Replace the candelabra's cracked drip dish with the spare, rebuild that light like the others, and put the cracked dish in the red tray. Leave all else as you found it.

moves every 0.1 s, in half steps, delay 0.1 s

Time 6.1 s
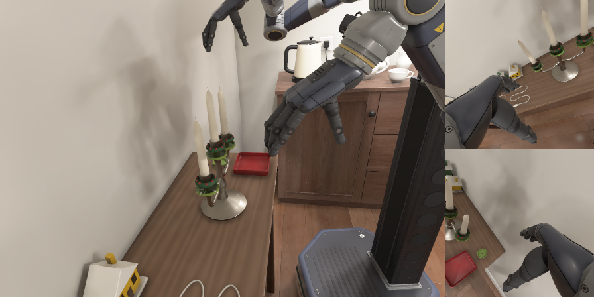C527 R504524470500600500402500482096t515488623i521606624m504606625r487607622l472604602e554519533 L534552354500600500600500497096t515512623i521394624m504394625r487393622l472396602e608560348

hold
hold
hold
R502500500 L502502500
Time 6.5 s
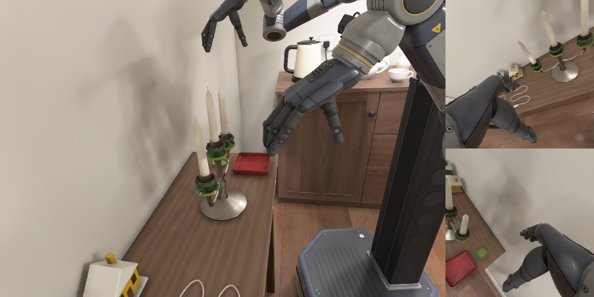C527 R504524470500600500402500482096t515488623i521606624m504606625r487607622l472604602e554519533 L534552354500600500600500497096t515512623i521394624m504394625r487393622l472396602e608560348

R500512500e500512500 L500512500e498510498
R500528500e500528500 L500526500e499526496
R502540500e500540500 L502540500e500540502
R504548501e502548500 L504548501e502546511
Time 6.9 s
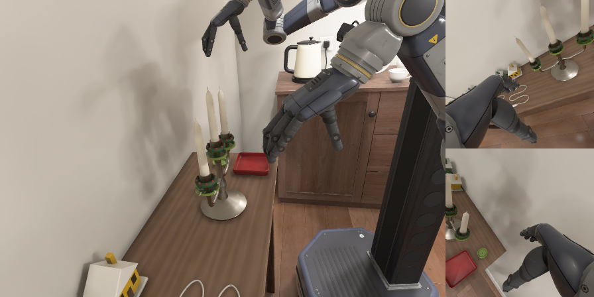C527 R504529470500600500402500482096t515488623i521606624m504606625r487607622l472604602e554522533 L533556354500600500600500497096t515512623i521394624m504394625r487393622l472396602e608563348

R504548501e502548498 L504548501e502546511
R502542500e500544500 L502542500e500542502
R502536500e498538500 L502536500e497538493
R502524500e494528499 L502524500e492530480
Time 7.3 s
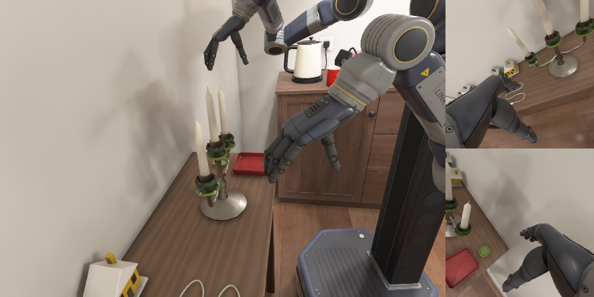C527 R504539470500600500402500482096t515488623i521606624m504606625r487607622l472604602e554533533 L534567354500600500600500497096t515512623i521394624m504394625r487393622l472396602e608573351

Le494512482
hold
hold
R504502501
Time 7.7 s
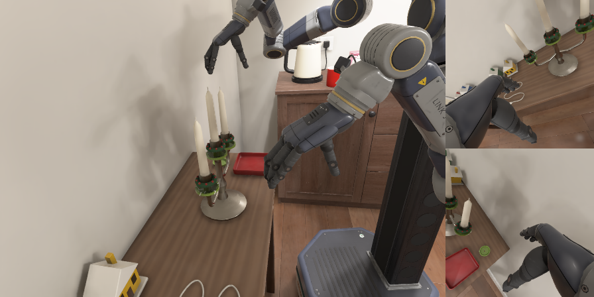C527 R504541470500600500402500482096t515488623i521606624m504606625r487607622l472604602e554536533 L534569354500600500600500497096t515512623i521394624m504394625r487393622l472396602e607577348

hold
hold
Lr500504501
Li501500500m501500500r500524499l501512505
L502500500i502500500m502500500r501558481l505543504
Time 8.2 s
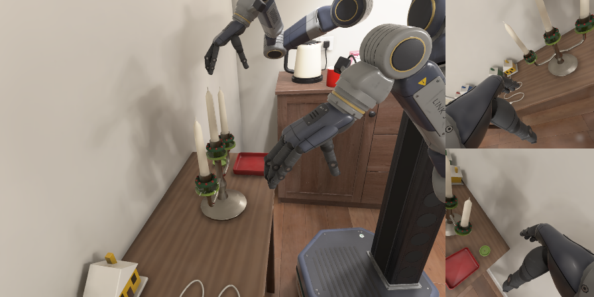C527 R504541470500600500402500482096t515488623i521606624m504606625r487607622l472604602e554536533 L534569354500600500600500497096t515512623i521394624m504394625r487394622l472396602e607577348

Li502500500r502558455l507562480
Lr503536451l505548456
Ll503520459
hold
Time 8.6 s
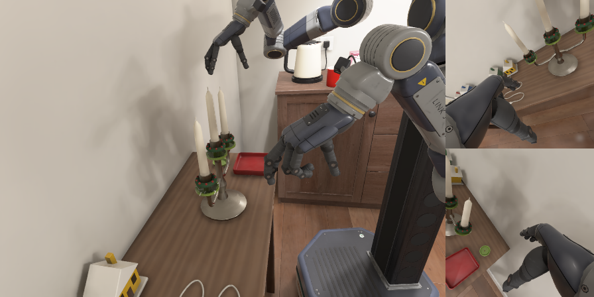C527 R504541470500600500402500482096t515488623i521606624m504606625r487607622l472604602e554536533 L534569354500600500600500497096t515512623i523394624m506394625r490459581l478460584e607577348

Lr500500497l500499492
Lr500500498
Rr500497501 Lr500500498
Ri501500500m501500500r500476499l501488505 Lr500500498
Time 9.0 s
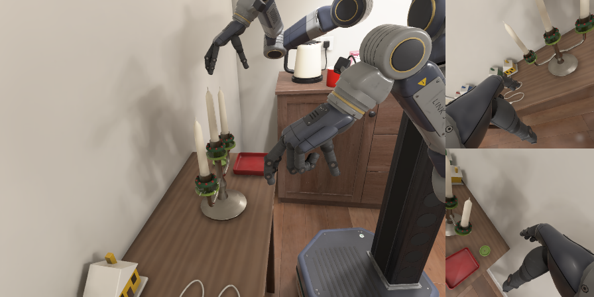C527 R504541470500600500402500482096t515488623i521606624m504606625r487607622l472604602e554536533 L533569354500600500600500497096t515512623i523394624m506394625r490461569l479461561e607577348

Ri502500500m502500500r501442481l505457504
Ri502500500r502441455l507438480
Rr503464451l505452456 Lr500499499
Rl503480459
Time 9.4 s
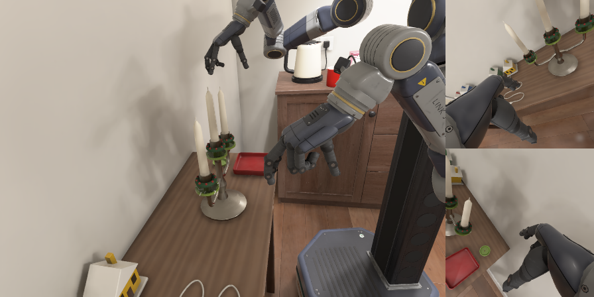C527 R504541470500600500402500482096t515488623i523605624m506606625r489549601l476558604e554536533 L533569354500600500600500497096t515512623i523394624m506394625r490461567l478461560e607577348

Lr500499499
Rr500500497l500501492
R501498496t500505501i500491501m500494500r500501496 L500500500t500495501i500509501m500506500
R499496485t500512501i500485501m500488500r500501496 L490498500t500488501i500515501m500512500
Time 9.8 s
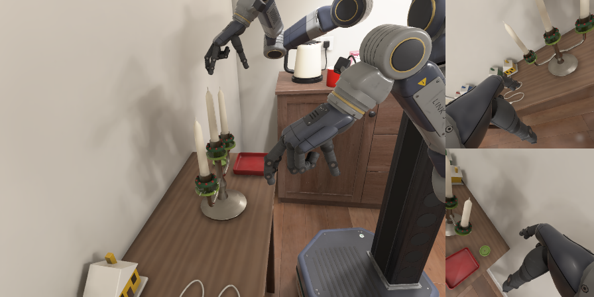C527 R504541470500600500402500482096t515488623i523606624m506606625r490539570l479538562e554536533 L533569354500600500600500497096t515512623i523394624m506394625r490460566l478461560e607577348

R498492471t500512501i501487500m500488500 L479496502500502500500t500488501i501513500m500512500
R494490452t500513500i501489500m500488500 L467492501t500487500i501511500m500512500
R491486435500502500500t500512500i500488500m500488500e457468462 L457492501500504500500t500488500i500512500m500512500
R488482420t500513500i500487500m500488500e450444457 L454490503t500487500i500513500m500512500
